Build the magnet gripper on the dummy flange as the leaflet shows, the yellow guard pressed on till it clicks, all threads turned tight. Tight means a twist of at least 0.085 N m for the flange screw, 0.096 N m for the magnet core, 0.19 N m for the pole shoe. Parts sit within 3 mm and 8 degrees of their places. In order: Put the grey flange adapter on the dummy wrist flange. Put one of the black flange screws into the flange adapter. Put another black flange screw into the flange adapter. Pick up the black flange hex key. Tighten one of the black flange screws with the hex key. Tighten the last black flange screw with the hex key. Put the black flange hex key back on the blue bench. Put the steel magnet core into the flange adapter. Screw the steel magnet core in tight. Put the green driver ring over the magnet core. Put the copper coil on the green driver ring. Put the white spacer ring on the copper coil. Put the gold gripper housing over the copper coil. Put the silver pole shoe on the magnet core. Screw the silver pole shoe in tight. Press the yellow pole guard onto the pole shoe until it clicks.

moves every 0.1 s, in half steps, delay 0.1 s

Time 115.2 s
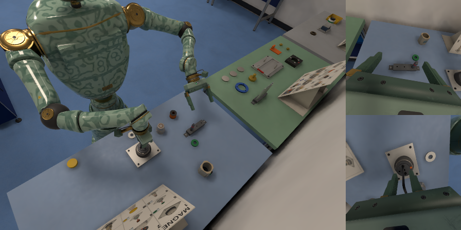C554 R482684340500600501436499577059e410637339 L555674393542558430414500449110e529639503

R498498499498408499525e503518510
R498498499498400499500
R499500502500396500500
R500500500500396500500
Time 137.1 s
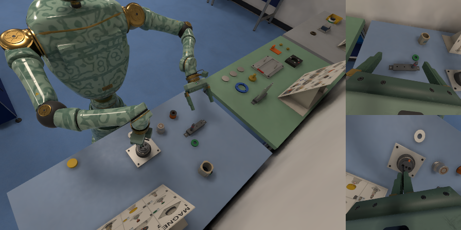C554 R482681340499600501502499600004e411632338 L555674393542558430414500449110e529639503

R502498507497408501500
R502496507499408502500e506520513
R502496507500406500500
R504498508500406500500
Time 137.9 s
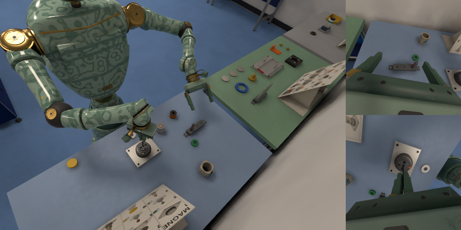C554 R484679342499600500401500516004e413638342 L555674393542558430414500449110e529639503

R504496508500406500500
R502496507500408500500
R502496507500408500500e507518515
R502496507500412500500
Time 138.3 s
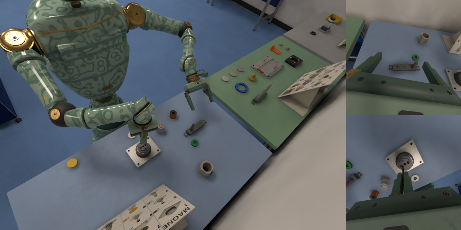C554 R484679344500600500415500447004e414641345 L555674393542558430414500449110e529639503

R500498504500446500500
hold
hold
R499498502500500500500
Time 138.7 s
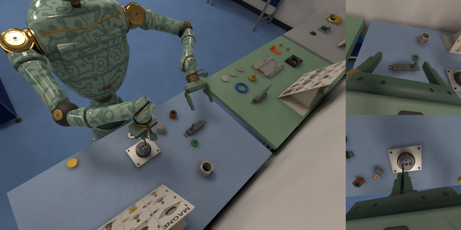C554 R484679345500600500430500429004e415642346 L555674393542558430414500449110e528639503

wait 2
R500500500
hold
R500502500
R498514499
R497524501
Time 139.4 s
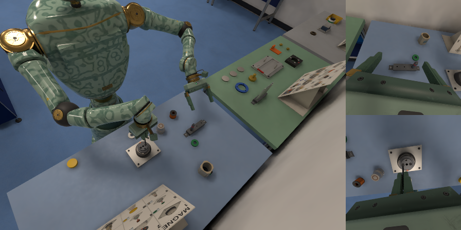C554 R485680345500600500430500429004e415643346 L555674393542558430414500449110e528639503

R499522502502500501500
R500514500
R500510500
R498508499
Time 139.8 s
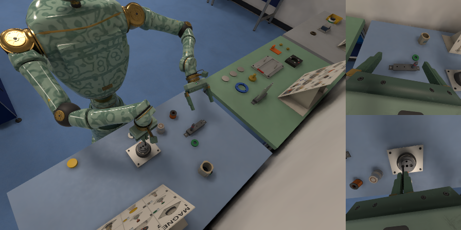C554 R485684345499600501430500429004e415645347 L555674393542558430414500449110e529639503

R498506499
hold
hold
R502502501500548500500
R504502501500596500500
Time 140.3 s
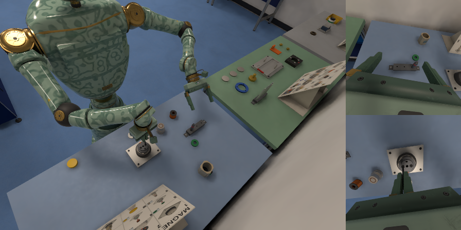C554 R485684345500600501427500432004e415645347 L554674393542558430414500449110e528639503

R506500502500614500500
R506500500500616500500
R504500500500614500500e503492497
R505500498498614499500
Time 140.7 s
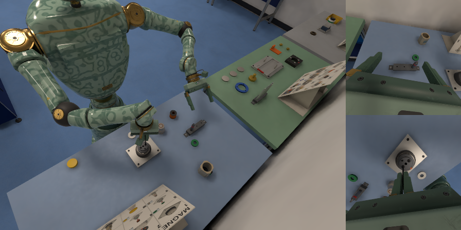C554 R486684345500600501401499511004e415642346 L555674393542558430414500449110e529639503

R503500497498614499500
R503500497500606500500
R501500496500566500500
hold
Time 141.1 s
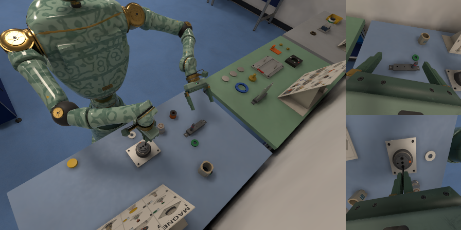C554 R487684345500600501439499579004e416639345 L555674393542558430414500449110e529639503

R498500499500504500500
hold
hold
R500500500500498500526
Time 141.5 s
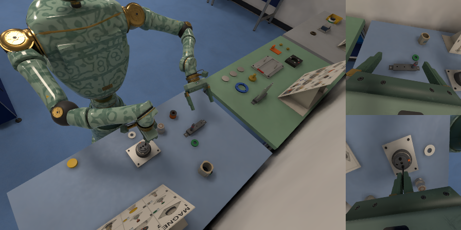C554 R487684344500600501442499582004e415639345 L555674393542558430414500449110e529639503

hold
hold
hold
R499500502500494500529
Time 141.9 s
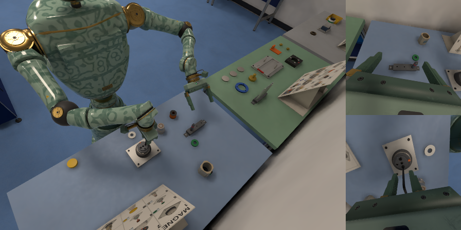C554 R487684344500600501442499581030e416639345 L555674393542558430414500449110e529639503

R499500502500456500500
R499498502500418500525
R499498502498400499500
R499500502498398499500
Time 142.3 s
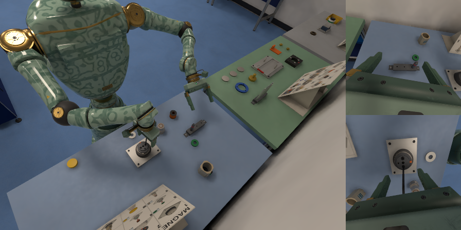C554 R487684344500600501414499550084e416641346 L555674393542558430414500449110e529639503

R500500500500398500500
R500500500500398500500
R500500500500398500500e502514511
R498498499498398499500
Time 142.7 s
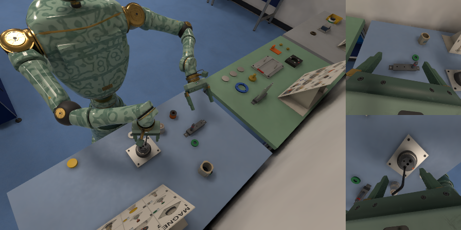C554 R487684345500600501403500475084e417643348 L555674393542558430414500449110e529639503

R497498501498396499500
R499500502500398500500
R500500500500398500500
R500498500500398500500
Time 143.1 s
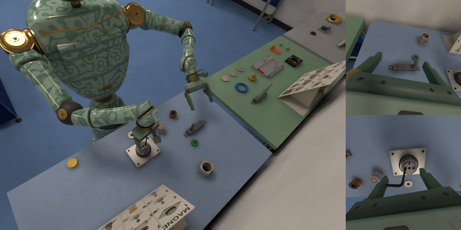C554 R487684345499600501450500414084e417645349 L555674393542558430414500449110e529639503

R500498500500398500500
R500500500500396500460
R499500502500396500460
R497500501500404500461e500512511
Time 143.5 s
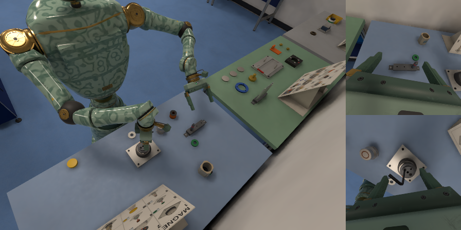C554 R487684344499600501526501403064e418646351 L555674393542558430414500449110e529639503

R498498499501442498500
R500498500500480500500
hold
hold
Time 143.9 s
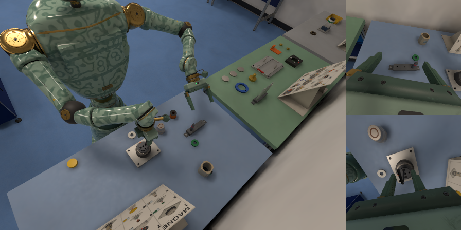C554 R487684345499600501559501419040e418647352 L555674393542558430414500449110e529639503

hold
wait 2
R498500499501500498460
hold
hold
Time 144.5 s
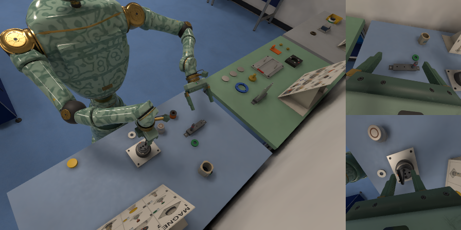C554 R487684344500600501559501419020e418647352 L555674393542558430414500449110e529639503

hold
R499498502497508501500
R501498498499544502500
R501498496500582500500
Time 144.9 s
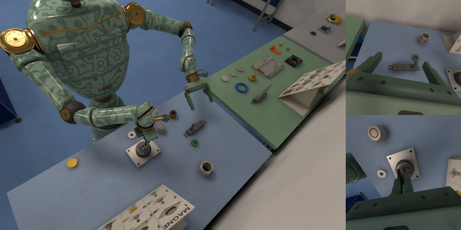C554 R487684344499600500553501415004e418647351 L555674393542558430414500449110e529639503

R500498494500600500500
R500498494500604500500
R498500495498602499500
R498500495498602499500
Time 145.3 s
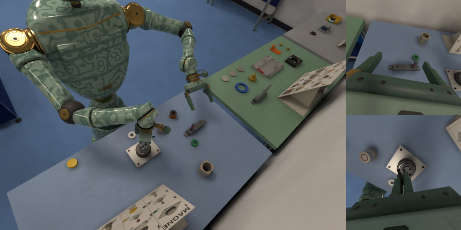C554 R487684343499600501481501402004e417645350 L555674393542558430414500449110e529639503

R498500495500604500500
R495500496500604500500
R495500496500602500500e494500493
R494500498500602500500
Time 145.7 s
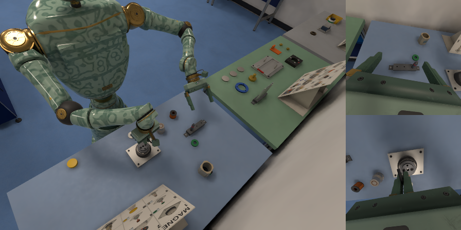C554 R487684342500600501417500444004e416643348 L555674393542558430414500449110e529639503

R494500498500602500500
R494500500500604500500
R494500500499602502500
R493500502499602502500
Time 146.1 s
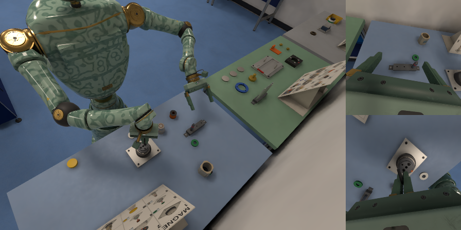C554 R485684342500600501402500520004e414642345 L554674393542558430414500449110e529639503

R495500502500602500500
R494500504500596500500
R497500503500560500500
R498500499500520500500
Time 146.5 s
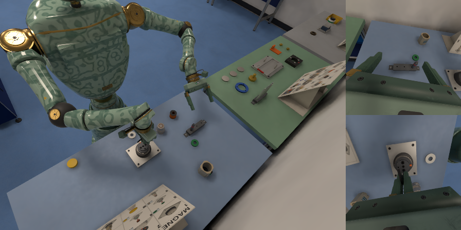C554 R484684343500600500439500579004e413640343 L555674393542558430414500449110e529639503

hold
hold
R498500499500500500526
hold
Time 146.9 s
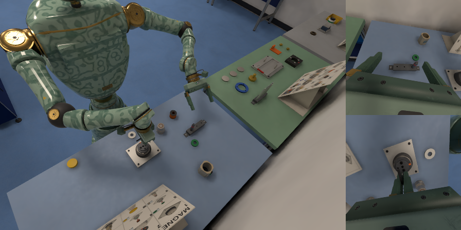C554 R484684343500600501442499581004e413640343 L555674393542558430414500449110e529639503

hold
R499498502
R499498502500492500529
R499498502500456500500
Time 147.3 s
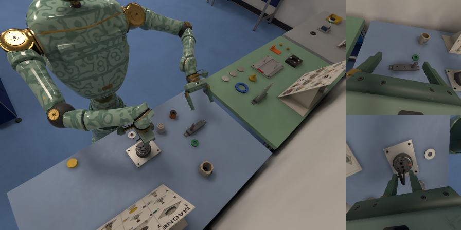C554 R484684342500600501440499580059e413640343 L555674393542558430414500449110e529639503

R500498500500418500525e505514510
R500498500498400499500
R500500500498398499500
R499500502500398500500
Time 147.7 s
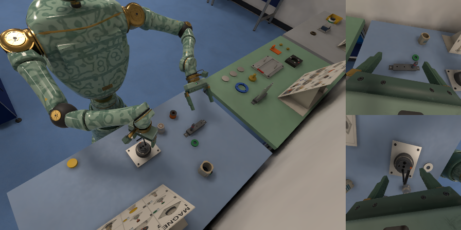C554 R484684342500600501403500523084e413643345 L555674393542558430414500449110e529639503

R499500502500398500500
R500498500498396499500
R500498500498396499500
R498500499500398500500e504514512
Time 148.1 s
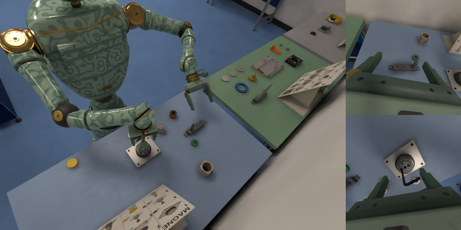C554 R484684343500600501415500447084e414645346 L555674393542558430414500449110e529639503

R498500499500398500500
R499500502500398500500
R500498500498398499500
R500498500498398499500
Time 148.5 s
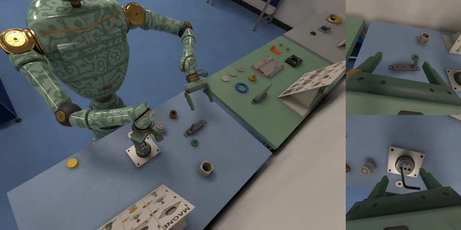C554 R484684342500600501477500403084e415647349 L555674393542558430414500449110e529639503

R499500502500398500460
R499500502500396500460e504514512
R500500500500404500467
R498498499500442500500
